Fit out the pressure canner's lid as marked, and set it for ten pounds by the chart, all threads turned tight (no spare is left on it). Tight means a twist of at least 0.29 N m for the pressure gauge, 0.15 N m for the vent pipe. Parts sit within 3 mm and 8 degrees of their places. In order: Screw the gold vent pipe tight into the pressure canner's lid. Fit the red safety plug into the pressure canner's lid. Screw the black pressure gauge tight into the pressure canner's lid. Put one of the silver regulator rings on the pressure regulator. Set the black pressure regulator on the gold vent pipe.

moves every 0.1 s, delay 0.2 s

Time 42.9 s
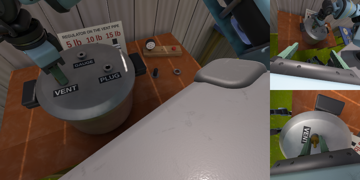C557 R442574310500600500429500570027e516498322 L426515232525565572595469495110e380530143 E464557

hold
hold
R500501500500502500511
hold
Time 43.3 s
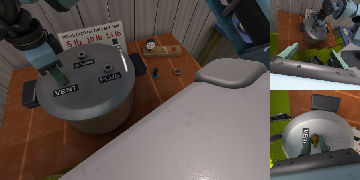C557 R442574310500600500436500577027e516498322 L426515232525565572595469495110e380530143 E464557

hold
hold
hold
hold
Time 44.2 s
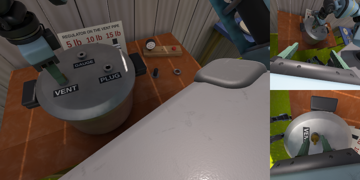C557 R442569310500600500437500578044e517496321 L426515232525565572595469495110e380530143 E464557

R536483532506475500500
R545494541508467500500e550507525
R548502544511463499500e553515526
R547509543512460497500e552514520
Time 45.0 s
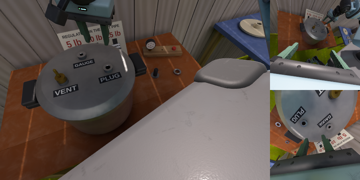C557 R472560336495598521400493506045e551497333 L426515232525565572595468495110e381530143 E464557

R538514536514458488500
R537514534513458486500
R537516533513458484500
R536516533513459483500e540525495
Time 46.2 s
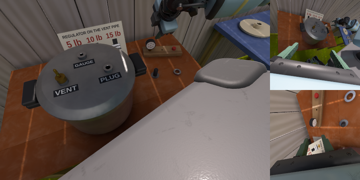C557 R521581379487585552536553423045e602526327 L426515232525565572595468495110e381530143 E464557

R537529531507463477500
R538533532507464478500
R538537532506465479500e505512497
R534538529505469481500e501514500 Le500500500
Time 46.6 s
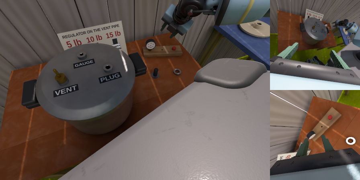C557 R538592392487585552586536463045e608531323 L426515232525565572595469495110e380530143 E464557

R528539524505474483500
R520536517504480487500
R512532510503485491500
R505525505502491495500
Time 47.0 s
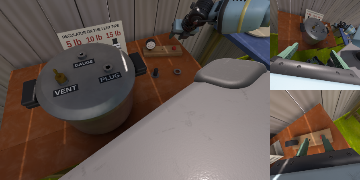C557 R553609405487585552599510509045e609536323 L426514232525565572595469495110e380529143 E464557

R501517502501496497500
R500509500
hold
R500501499
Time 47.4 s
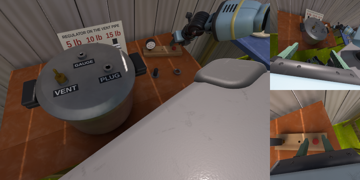C557 R556620407487585552597500524045e606538325 L426514232525565572595469495110e381529143 E464557

hold
hold
R500504499
R499509498
R498510499
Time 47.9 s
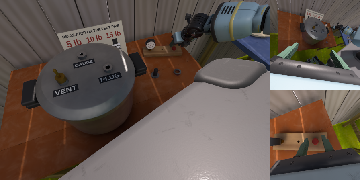C557 R556621407487585552597500524045e605538325 L426514232525565572595469495110e381529143 E464557

R499508500500499500460
R500505500500499500460
R500502500500500500461
R500500500
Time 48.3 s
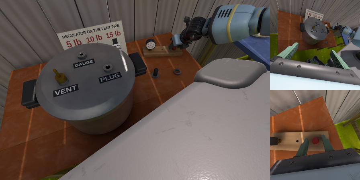C557 R556625407487585552597500525039e604539326 L426514232525565572595469495110e381529143 E464557

hold
R500493500
R500483499
R495472494500498500500
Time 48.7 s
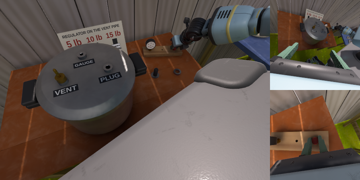C557 R556625407487585552597500525022e604539326 L426514232525565572595469495110e381529143 E464557

R488464487499496500500
R480460479498493499500
R473459472498491499500
R468460466498490499500
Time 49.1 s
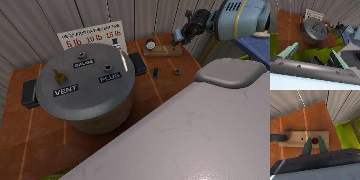C557 R553614404485585551596500527022e608537323 L426514232525565572595469495110e380529143 E464557

R465463464498489499500
R464465463498487499500
R463466462498486499500
R463468461498486500500
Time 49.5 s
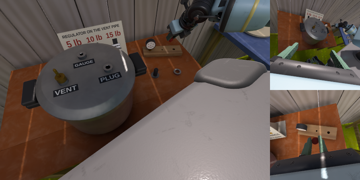C557 R540597391480586546591499541022e612535320 L426514232525565572595469495110e380529143 E464557

R462469460499486500500e492489505
R461471459499485500500e489486509 Le500500500
R461472459499485500500e486484510
R461473459499485501500
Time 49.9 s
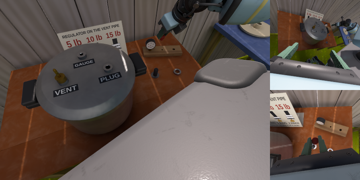C557 R524582374471587540581499559022e610532321 L426515232525565572595469495110e381529143 E464557

R460473459500486501500
R460476458500486501500
R459477457501487502500
R459479457501488502500e469479513
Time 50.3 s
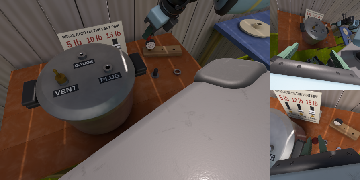C557 R506570356463587532566500576022e603525326 L426515232525565572595469495110e381530143 E464557

R459481457501488502500e465477512
R462486460501490502500e464479510
R465493464501492501500e465482509
R472501470500494501500e468489507
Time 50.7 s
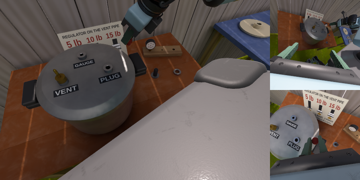C557 R488561338455586526550500587022e589517332 L426515232525565572595469496110e381530143 E464557

R479509478500496501500e476496506
R488513487500497501500e485501504
R495513495
R499509499
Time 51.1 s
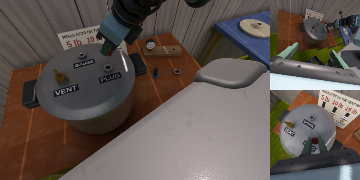C557 R475561324452585522542500591022e575511336 L426515232525565572595469495110e381530143 E464557

hold
hold
hold
R500506500
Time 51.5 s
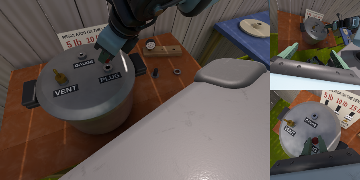C557 R474565323451585521540500591022e573512337 L426515232525565572595469495110e381530143 E464557

R499513500
R499514499
R499511499
R500509500
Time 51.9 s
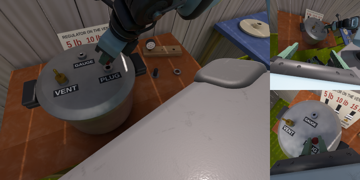C557 R474567323451585521540500591022e573514337 L426515232525565572595469495110e381530143 E464557

R500508500
R500509501
R500509501
R500511501
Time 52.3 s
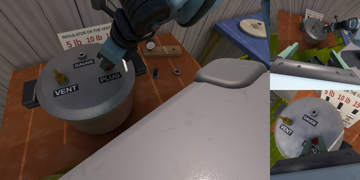C557 R474571323451585521540500592022e572516338 L426515232525565572595469495110e381530143 E464557

R500515501500500499500
R500519501
R500522501
R500522502
